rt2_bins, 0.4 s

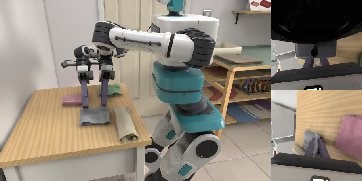R 455 31 838, -8 63 -78, 12 -77 -63, 20. L 372 21 838, 4 64 -77, 22 -76 -62, 22. Base. Camera 291 841 1270, -7 -91 -41, -100 8 0

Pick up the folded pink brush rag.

0 130 113 145 107 125 128 207 130 113 145 109 125 124 210 128 128 128
